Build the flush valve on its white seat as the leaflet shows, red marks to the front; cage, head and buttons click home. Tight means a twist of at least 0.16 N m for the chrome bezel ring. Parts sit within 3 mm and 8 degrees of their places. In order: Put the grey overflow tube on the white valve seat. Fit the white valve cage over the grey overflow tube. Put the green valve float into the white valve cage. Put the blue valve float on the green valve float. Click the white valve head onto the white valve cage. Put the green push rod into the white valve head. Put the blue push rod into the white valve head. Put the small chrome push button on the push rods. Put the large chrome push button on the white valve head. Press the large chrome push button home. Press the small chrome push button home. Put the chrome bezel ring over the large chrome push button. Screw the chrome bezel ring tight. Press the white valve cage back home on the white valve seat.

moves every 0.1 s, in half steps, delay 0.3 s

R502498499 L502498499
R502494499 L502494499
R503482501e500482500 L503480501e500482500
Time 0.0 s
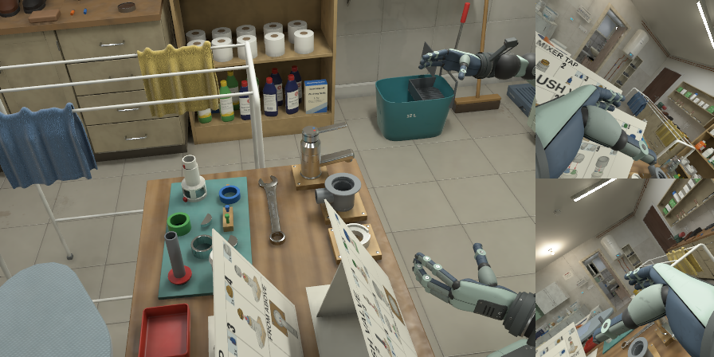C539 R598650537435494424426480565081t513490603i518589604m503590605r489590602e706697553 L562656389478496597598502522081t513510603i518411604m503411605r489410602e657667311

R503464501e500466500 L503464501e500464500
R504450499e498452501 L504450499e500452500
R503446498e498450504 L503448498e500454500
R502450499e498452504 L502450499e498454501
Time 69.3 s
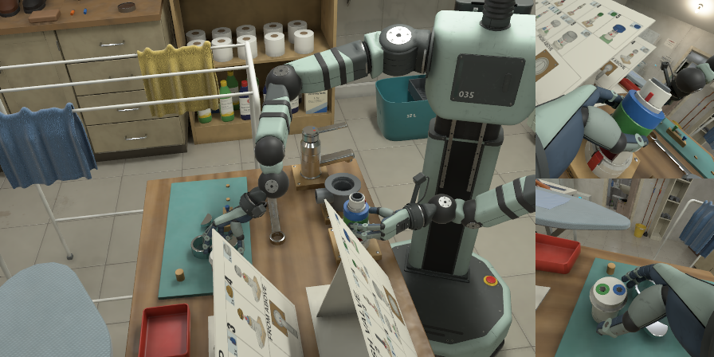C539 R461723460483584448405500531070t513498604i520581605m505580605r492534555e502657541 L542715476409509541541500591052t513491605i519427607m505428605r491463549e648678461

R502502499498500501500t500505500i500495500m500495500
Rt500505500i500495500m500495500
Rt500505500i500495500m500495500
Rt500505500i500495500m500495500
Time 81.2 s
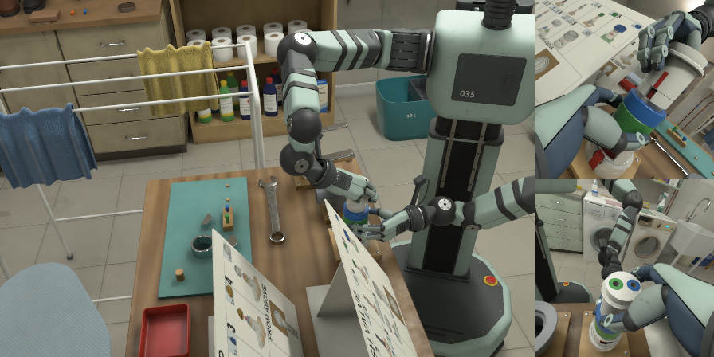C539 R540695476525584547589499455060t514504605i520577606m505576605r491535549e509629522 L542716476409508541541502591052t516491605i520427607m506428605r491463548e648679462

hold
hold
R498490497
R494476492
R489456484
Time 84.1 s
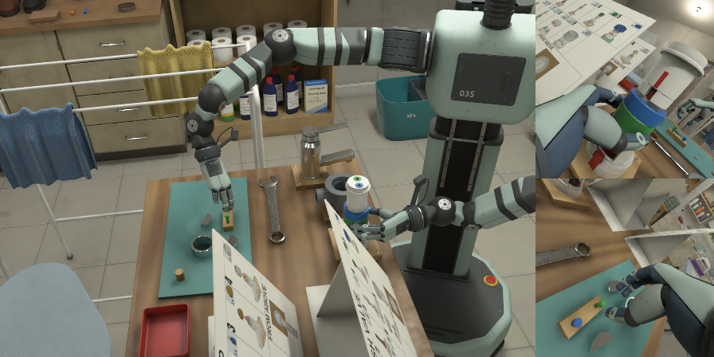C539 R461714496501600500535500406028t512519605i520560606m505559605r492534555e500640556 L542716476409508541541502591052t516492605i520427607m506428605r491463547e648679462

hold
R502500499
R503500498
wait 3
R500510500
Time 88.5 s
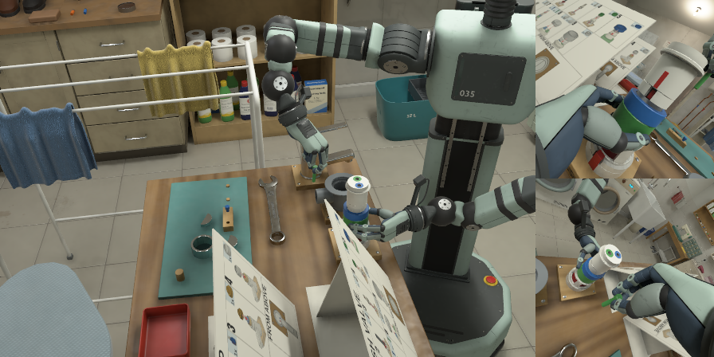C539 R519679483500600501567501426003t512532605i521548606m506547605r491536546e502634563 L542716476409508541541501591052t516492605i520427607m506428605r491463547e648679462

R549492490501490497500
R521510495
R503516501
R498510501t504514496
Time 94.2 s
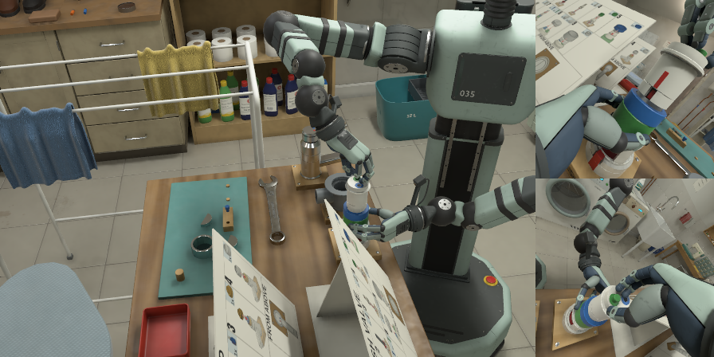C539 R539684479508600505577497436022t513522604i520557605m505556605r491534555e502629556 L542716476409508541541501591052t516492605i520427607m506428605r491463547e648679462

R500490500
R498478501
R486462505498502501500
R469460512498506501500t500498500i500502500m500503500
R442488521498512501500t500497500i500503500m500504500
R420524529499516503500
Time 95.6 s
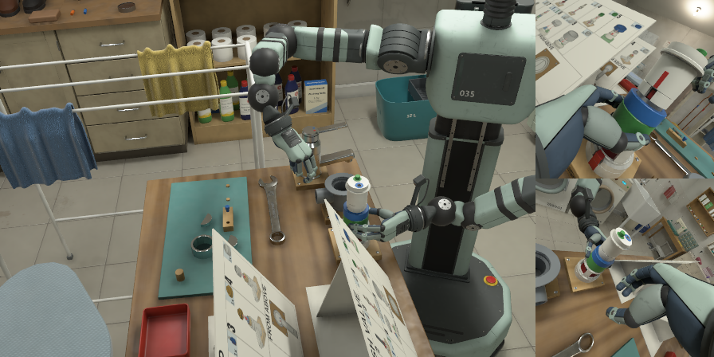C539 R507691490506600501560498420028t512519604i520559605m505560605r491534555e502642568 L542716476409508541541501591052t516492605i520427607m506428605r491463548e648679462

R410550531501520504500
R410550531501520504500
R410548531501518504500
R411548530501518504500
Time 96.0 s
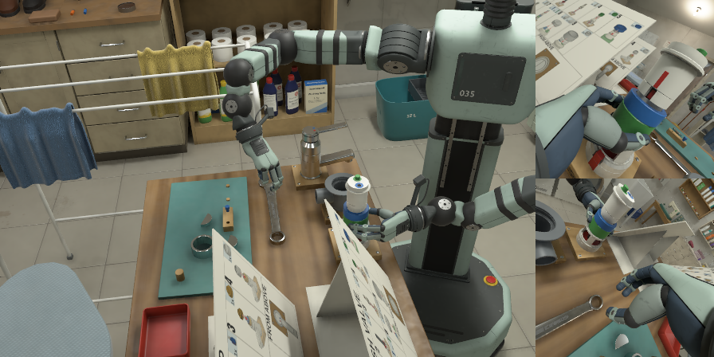C539 R488701497504600500549499413028t512519604i520559605m505560605r491534555e502647571 L542716476409508541541501591052t516492605i520427607m506428605r491463547e648679462

R420544529499518503500
R432536525499514503500
R453526516499510503500
R471516511499506503500
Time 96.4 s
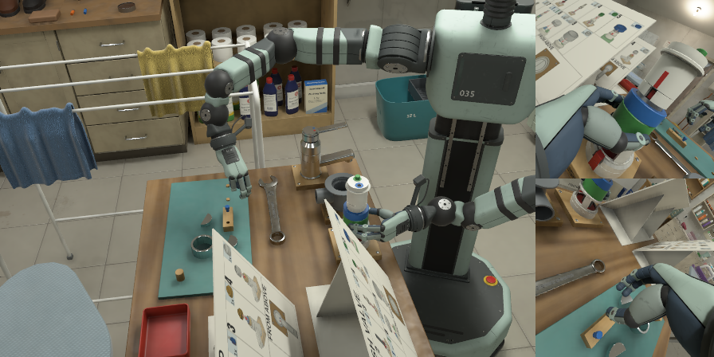C539 R469712504502600500537500407028t512519604i520559605m505560605r491534555e502645568 L542716476409508541541501591052t516492605i520427607m506428605r491463547e648679462

R486508505
hold
hold
hold
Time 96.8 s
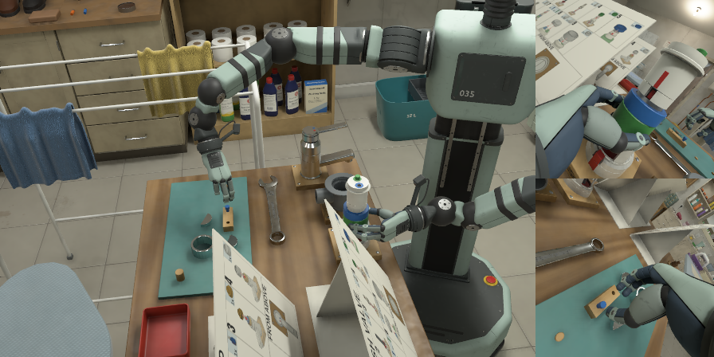C539 R460716507501600500531500405028t512519604i520559605m505560605r491534555e501643564 L542716476409508541541501591052t516492605i520427607m506428605r491463547e648679462

hold
hold
R502500499
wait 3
R502510499
R502522499t500502500i500499500m500499500
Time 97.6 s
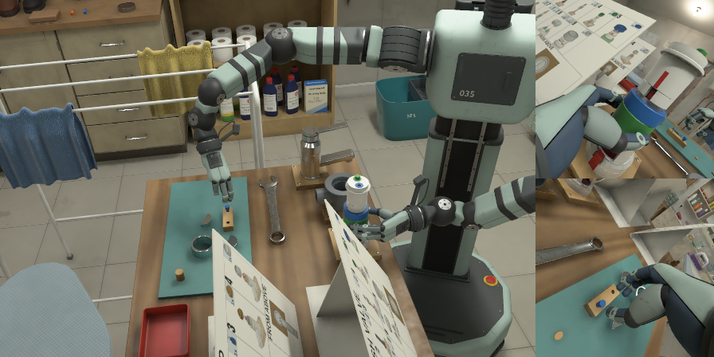C539 R460716507500600500531500405028t512519604i520559605m505560605r491534555e501643564 L542716476409508541541501591052t516492605i520427607m506428605r491463547e648679462

R502538499t500505500i500496500m500496500
R502546499
R500542500500502500500t500504500i500496500m500496500
R500528500t500504500i500496500m500496500
R500514500i500496500m500496500
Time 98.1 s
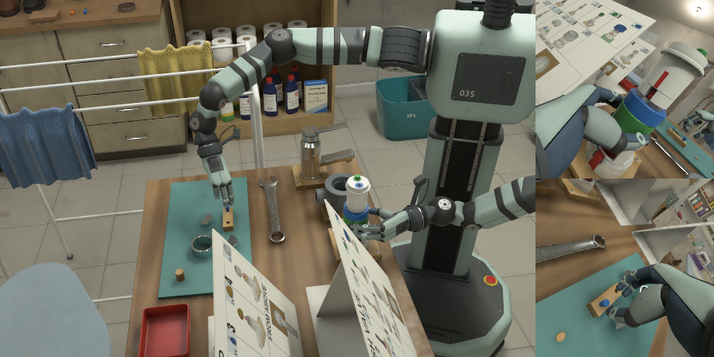C539 R460721507500600500531500405025t512521604i520558605m505558605r491534555e501644564 L542716476409508541541501591052t516492605i520427607m506428605r491463547e648679462

Rt500504500i500495500m500496500
Rt500504500i500495500m500496500
Rt500504500i500495500m500496500
Rt500504500i500495500m500496500
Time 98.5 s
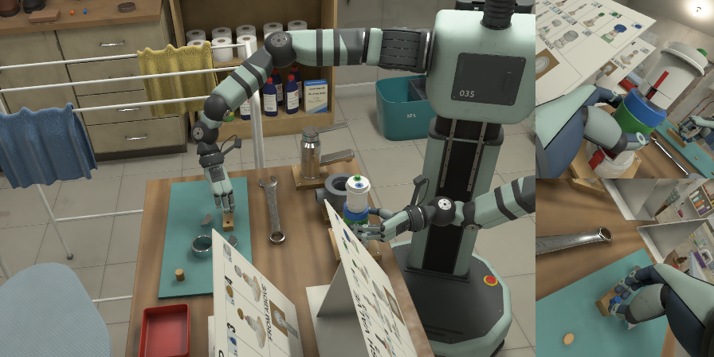C539 R460727507500600500530500405014t513526604i520553605m505553605r491534555e501645563 L542716476409508541541501591052t516492605i520427607m506428605r491463547e648679462

Rt500499500i499500500m500496500
Ri499500500m500496501
Rt500503499i499497499m501500500
R501498502t501510498i500495499m500499499r500500499
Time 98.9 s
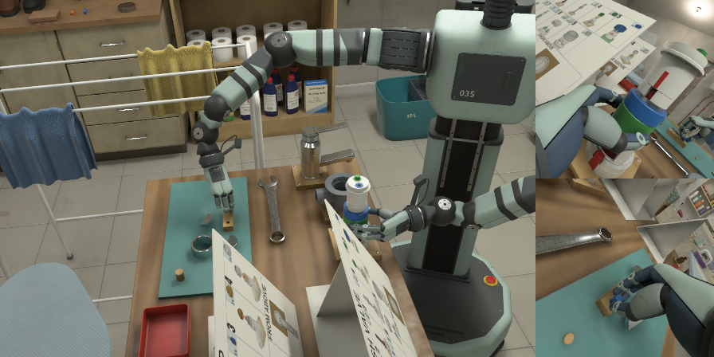C539 R460727506500600500530500405007t512529605i520548606m505548605r491534555e501645563 L542716476409508541541501591052t516492605i520427607m506428605r491463547e648679462

R500490500t501511497m500499498r500500497
R500478500i499495498m499497498
R500456500i498494498
R504434499500498500500i498493498r500500498
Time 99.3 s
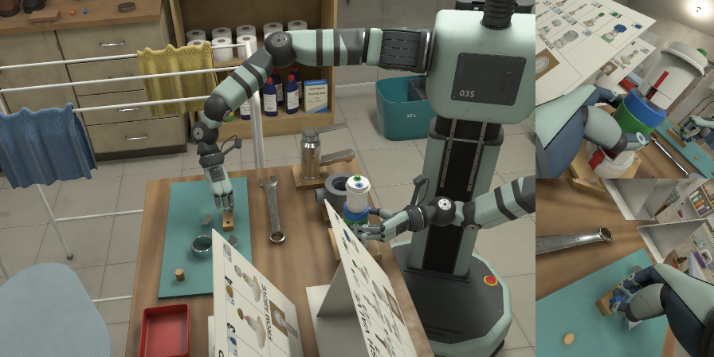C539 R461727507500600500530500405006t512529605i520548606m506547605r491534555e501645563 L542716476409508541541501591052t516492605i520427607m506428605r491463547e648679462

R515422494500496500500r500500498
R531420488500492500500t502509497i499492497m500497498r500500498
R554428477502488499500t502510497m500496498r500500498
R576440469502484499500t502511497i498492497r500501498
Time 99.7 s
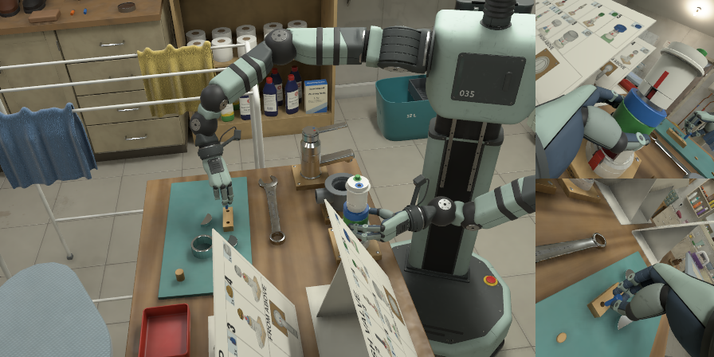C539 R461718506500600500531500405004t512531604i520548606m505547605r491534552e501644565 L542716476409508541541501591052t516492605i520427607m506428605r491463547e648679462

R587450464502480499500r500501498
R590452464500480500500r500501498
R590452462500480500500
R590454462500480500500
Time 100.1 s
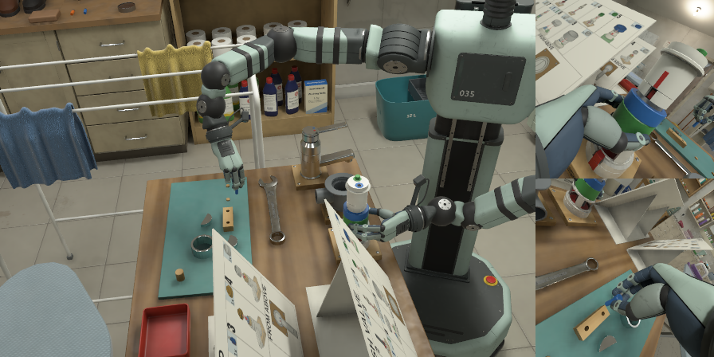C539 R469705503500600500536500407003t512531604i521547606m505546604r491534550e502644569 L542716476409508541541501591052t516492605i520427607m506428605r491463547e648679462

R590454462502480499500i498492497r500501499
R590454462501480497500t502508497m500498499
R589454463499480498500t502507498i499494498
R590454464499480498500t502508497i499493497
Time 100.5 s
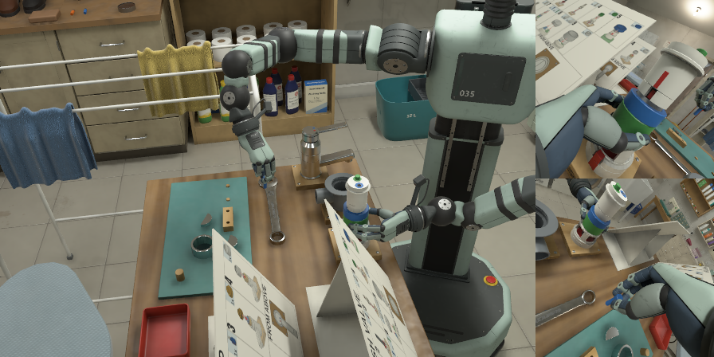C539 R490694494499600500551500414002t512532604i520547606m505546604r491535548e502645570 L542716476409508541541501591052t516492605i520427607m506428605r491463547e648679462

R590454464499480498500t502509497m500497499e501460473
R590454462500480500500t502508497i498493497m501498499e501458463
R590454462500480500500t502509497i497492497m500497499e504450461
R589454463499480498500m500497499e509444460
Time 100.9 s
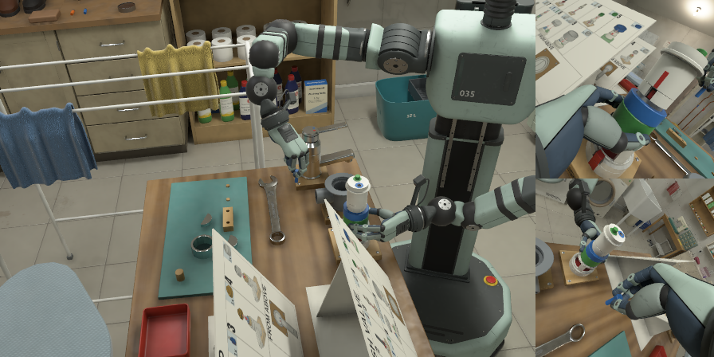C539 R508684486500600500563500422002t512532604i521547606m505546604r491536547e502638566 L542716476409508541541501591052t516492605i520427607m506428605r491463547e648679462

R583456465499482498500t502510496e510450459
R575466467499482498500
R554492477501488497500t502508497i498492497m500499499
R530518487499494498500t502506498i498493497m501500500
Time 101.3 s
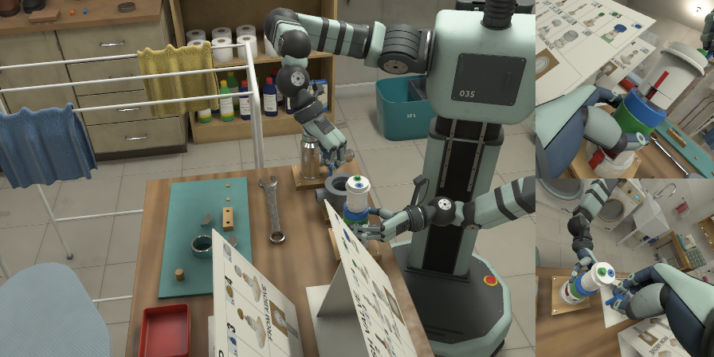C539 R527674479499600500573501432002t512532604i520548606m505546604r491536547e503627558 L542716476409508541541501591052t516492605i520427607m506428605r491463547e648679462

R512530496500496500500
R503528501500498500500i498492497
R500516500
hold
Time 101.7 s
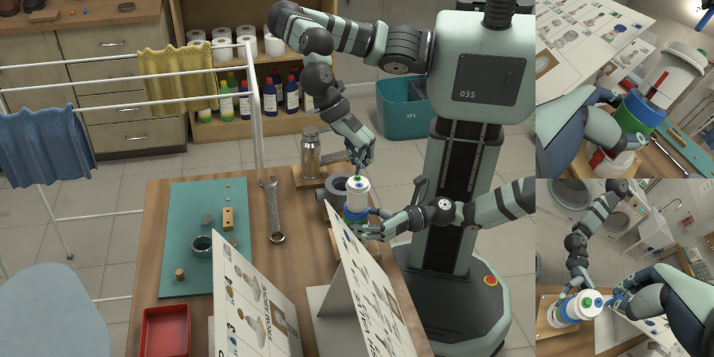C539 R539672473500600500579500439003t513531604i520548606m505546604r491536547e504622552 L542716476409508541541501591052t516492605i520427607m506428605r491463547e648679462

hold
hold
hold
R497500499
R496500501
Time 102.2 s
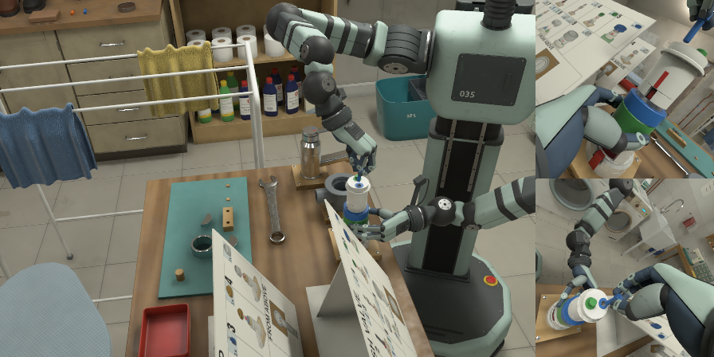C539 R540676473500600500580500440003t513531604i520548606m505546604r491536547e504623551 L542716476409508541541501591052t516492605i520427607m506428605r491463547e648679462

hold
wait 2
R500502500501500497500
R499504498501500494500
R497508499500500490500
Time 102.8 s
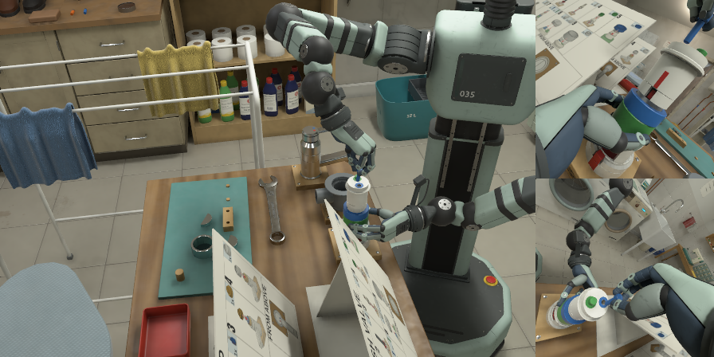C539 R540676473500600500580500440003t513531604i520548606m505546604r491536547e504623551 L542716476409508541541501591052t516492605i520427607m506428605r491463547e648679462

R497510499501500487500
R499508498502500489500
R499506498502500492500
hold
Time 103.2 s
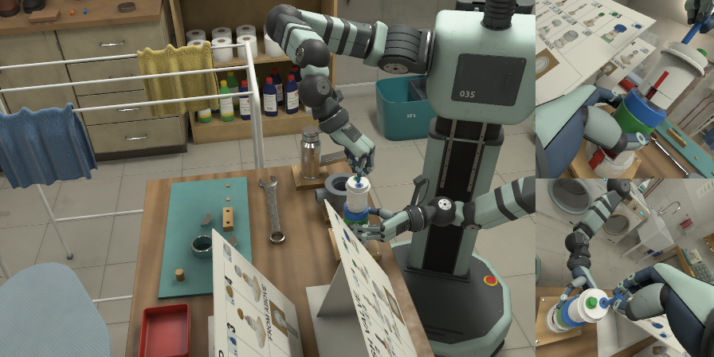C539 R540677473505600501580496440003t513531604i520548606m505546604r491536547e503624551 L542716476409508541541501591052t516492605i520427607m506428605r491463547e648679462

hold
hold
Rt500506498
R500500500499500498500
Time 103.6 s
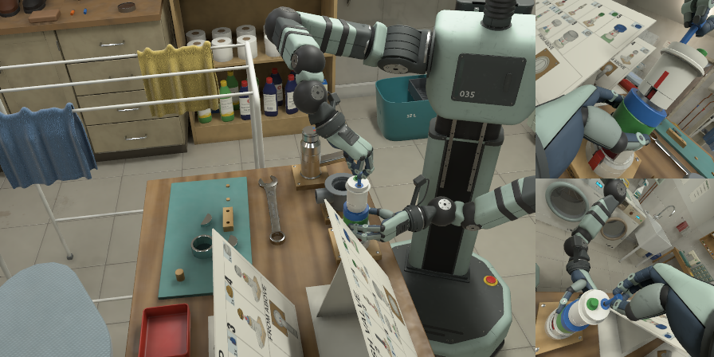C539 R540678473510599501579493440003t513531604i520548606m505546604r491536547e503625552 L542716476409508541541501591052t516492605i520427607m506428605r491463547e648679462

hold
hold
R500504500
R500506500
R498506501
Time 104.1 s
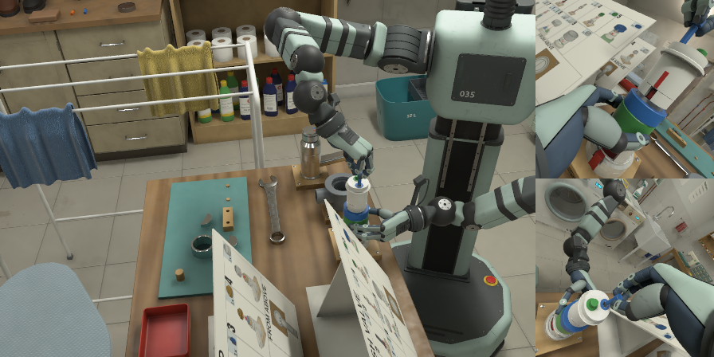C539 R540678473511599501579492440003t512531604i520548606m505546604r491536547e503626552 L542716476409508541541501591052t516492605i520427607m506428605r491463547e648679462

R498508501
R498508501
R500506500
hold
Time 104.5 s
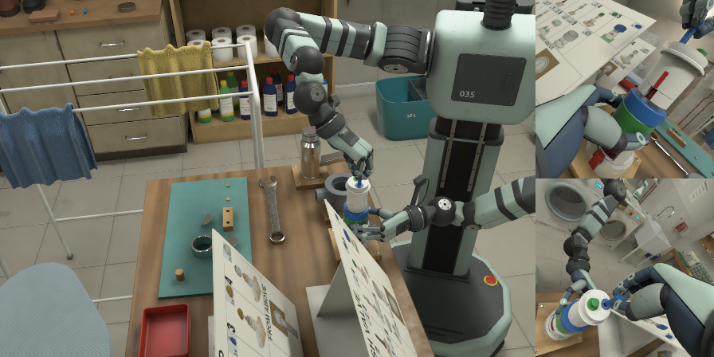C539 R540678473511599501579492440003t512531604i520548606m505546604r491536547e503626552 L542716476409508541541501591052t516492605i520427607m506428605r491463547e648679462

hold
hold
R500508500
R500516500
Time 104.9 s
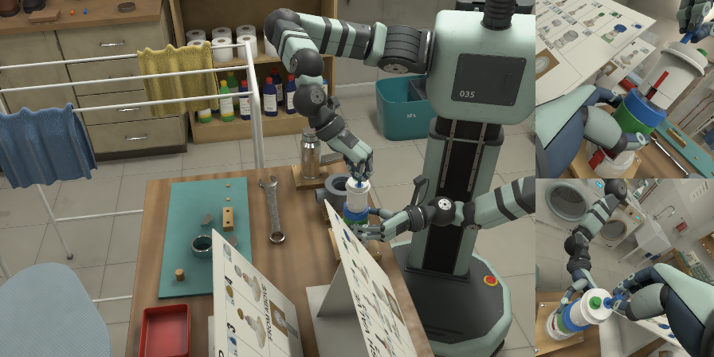C539 R540680473511599501579492440003t512531604i520548606m505546604r491536547e503626552 L542716476409508541541501591052t516492605i520427607m506428605r491463547e648679462

R498522501
R498522501t501505499i499494498
Rt500502499i500498499
Rt500499500i500501500
R500502500m500501500
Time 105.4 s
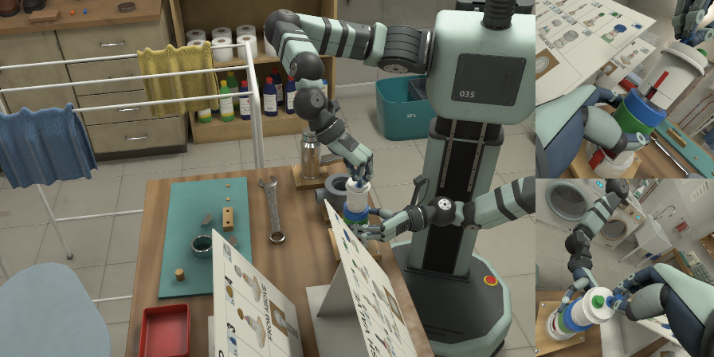C539 R540682473510599501580492440003t512531604i520548606m505546604r491536547e503627552 L542716476409508541541501591052t516492605i520427607m506428605r491463547e648679462

Rt500499500i499501500m500502500
Rt500499500m500502500
Rt500496500i499502499m500504500
Rt500491500i500507499m500509500r500499502
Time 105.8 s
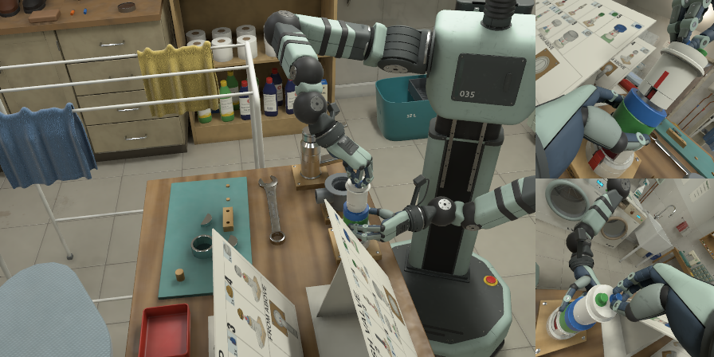C539 R540684473510599501579492440005t513530604i521550606m505546604r491536547e502628552 L542716476409508541541501591052t516492605i520427607m506428605r491463547e648679462

Rt500490500i499508499m500510500r500498505
Rt500490501i500505500m500505501r500498505
Rt500492501i500501500r500499505
Rt500493501r500500504
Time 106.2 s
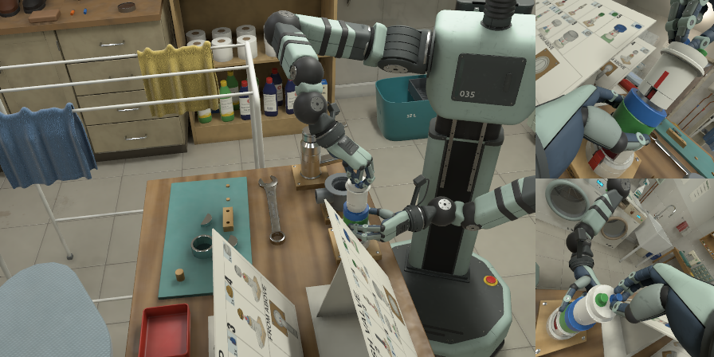C539 R540684473510599501579492440011t513528604i520552605m505551604r491536547e502628552 L542716476409508541541501591052t516492605i520427607m506428605r491463547e648679462

Ri500499500
hold
hold
R494492502500502500500t499496501
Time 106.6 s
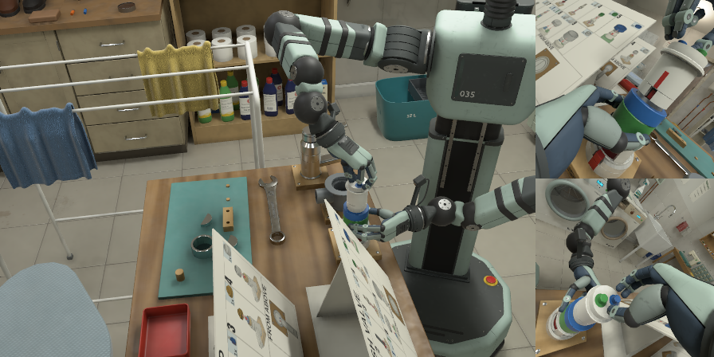C539 R540684473510599501579492440023t513521604i520557605m505557605r491534554e502628551 L542716476409508541541501591052t516492605i520427607m506428605r491463547e648679462

R491478504500506500500
R483460504500514500500t500501501
R476454507500522500500t500501500i500504500m500504500
R464472511501530502500t500498499i500507500m500507500
R459498514499536503500t500496499i500507500m500507500
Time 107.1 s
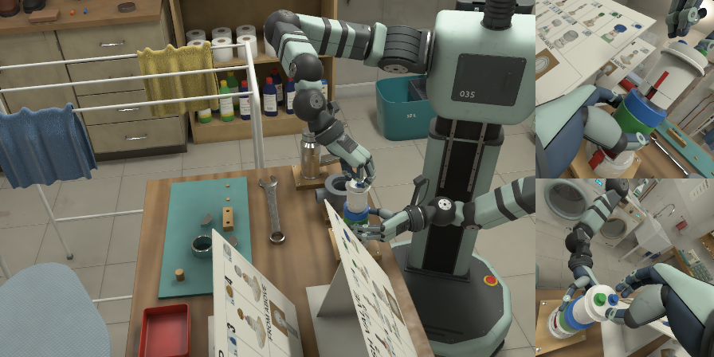C539 R539682473510599501578492438027t512517605i520556605m505556605r491534555e502628552 L542716476409508541541501591052t516492605i520427607m506428605r491463547e648679462

R456518514499540503500t500496500m500505500
R456522514501540502500
R454524515501540502500
R456524514501540502500
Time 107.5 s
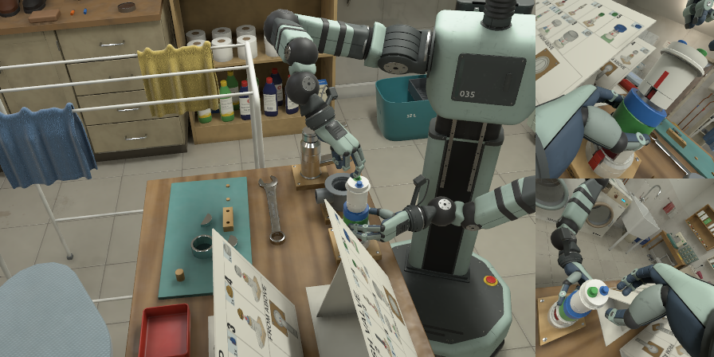C539 R532676475509600499564493424034t512516604i520562605m505562605r491534555e502630559 L542716476409508541541501591052t516492605i520427607m506428605r491463547e648679462

R456524514501540502500
R456524514501538502500
R456524514501538502500
R453524513499540503500
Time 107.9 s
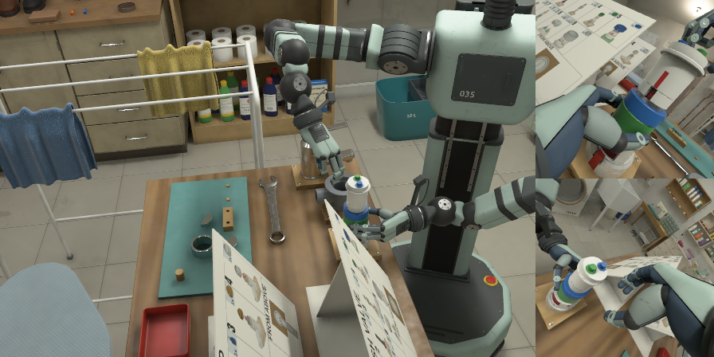C539 R523681478508600497540494408038t512514605i520564605m505565605r491534555e502639567 L542716476409508541541501591052t516492605i520427607m506428605r491463547e648679462

R455522512499540503500
R456524514501540502500
R456524514501540502500
R456524514501540502500
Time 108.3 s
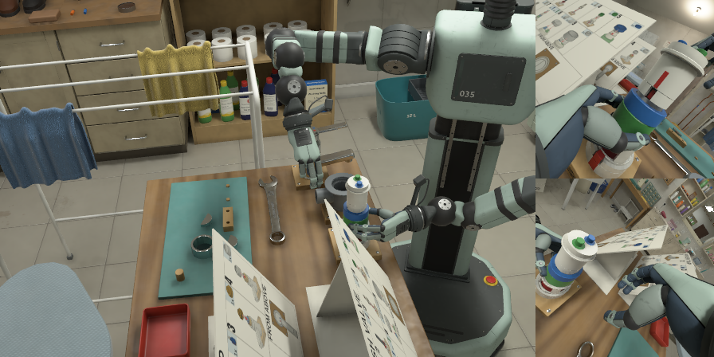C539 R514686481506600495513495401038t512514605i520564605m505565605r491534555e502647571 L542716476409508541541501591052t516492605i520427607m506428605r491463547e648679462

R456522514501538502500
R456524514503538501500
R456524514503540501500
R455524512501540502500
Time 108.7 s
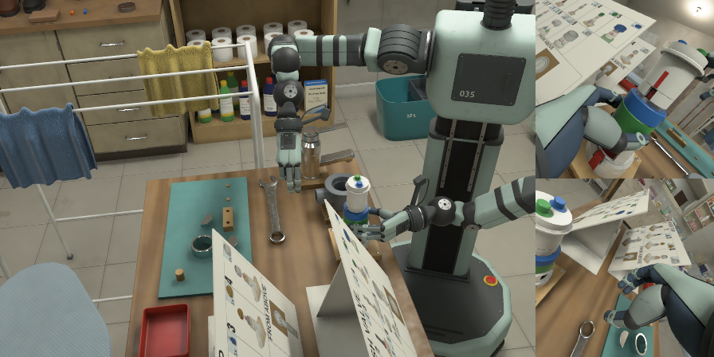C539 R504691483504600494484495401038t512514605i520564605m505565605r491534555e504652575 L542716476409508541541501591052t516492605i520427607m506428605r491463547e648679462

R455524512501540502500
R456524514500540500500
R456524514501538502500
R456522514501538502500
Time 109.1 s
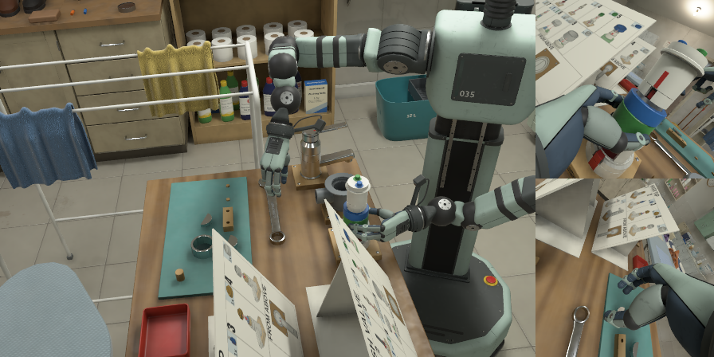C539 R495696486502600495457496410038t512514605i520564605m505565605r491534555e504654576 L542716476409508541541501591052t516492605i520427607m506428605r491463547e648679462

R456524514503540501500
R458524512502540499500
R455524512500540500500
R455524512501540502500
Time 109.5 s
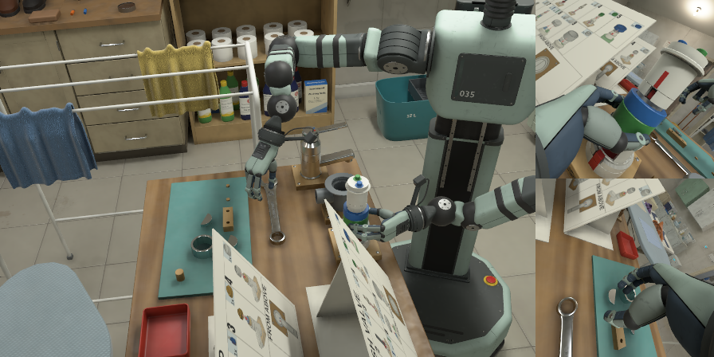C539 R485701489500600495433497426038t512514605i520564605m505565605r491534555e504653575 L542716476409508541541501591052t516492605i520427607m506428605r491463547e648679462

R456522514503538501500
R456522514502538499500
R456524514502540499500
R456524514502540499500
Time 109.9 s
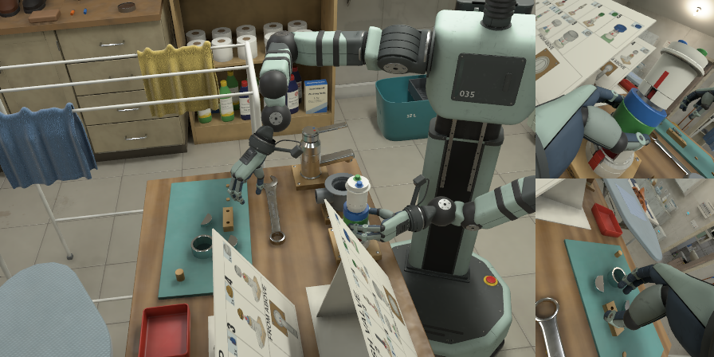C539 R476706492499600496415497448038t512514605i520564605m505565605r491534555e502648571 L542716476409508541541501591052t516492605i520427607m506428605r491463547e648679462

R455524512503540501500
R455524512500540500500
R456524514500540500500
R456522514502540499500
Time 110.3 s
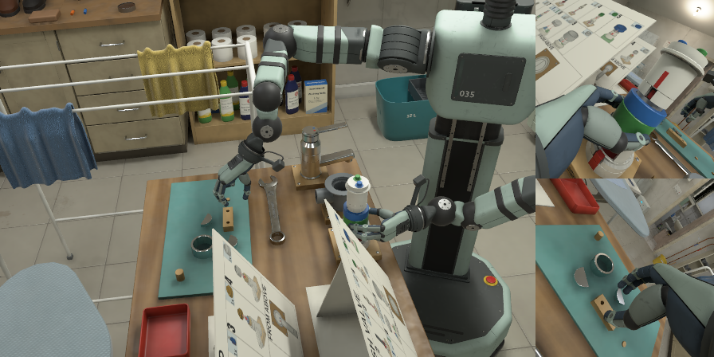C539 R467711494499600498404499474038t512514605i520564605m505565605r491534555e501641563 L542716476409508541541501591052t516492605i520427607m506428605r491463547e648679462

R456522514502540499500
R458522512502538499500
R459522511500534500500
R465518510500530500500
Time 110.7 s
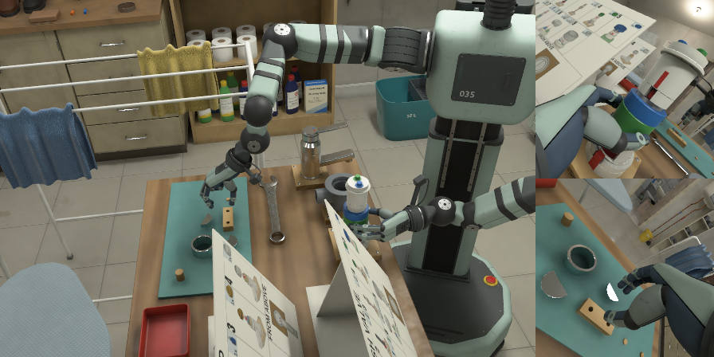C539 R457716497499600499400499503038t512514605i520564605m505565605r491534555e501636551 L542716476409508541541501591052t516492605i520427607m506428605r491463547e648679462

R476512507500522500500
R486508505500514500500
R492504503
hold
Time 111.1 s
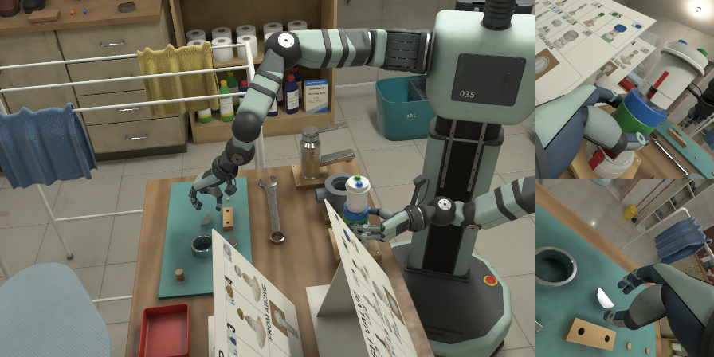C539 R449720500500600499404500527038t512514605i520564605m505565605r491534555e502636540 L542716476409508541541501591052t516492605i520427607m506428605r491463547e648679462

hold
hold
hold
hold
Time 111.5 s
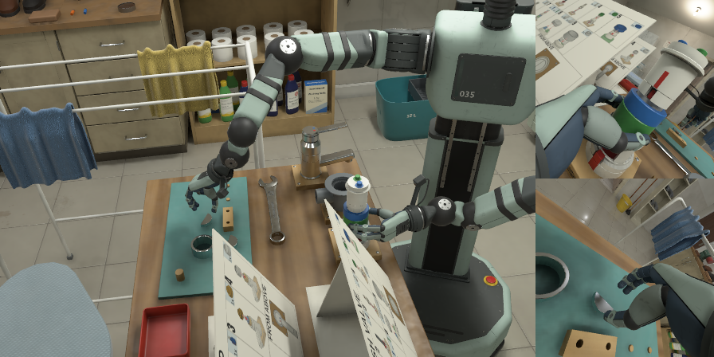C539 R447721500500600499406500533038t512514605i520564605m505565605r491534555e503637537 L542716476409508541541501591052t516492605i520427607m506428605r491463547e648679462

R501500502
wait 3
R502510499
R504522499t500503500i500499500m500498500
R504538499t500507500i500496500m500495500
R503546498m500495500
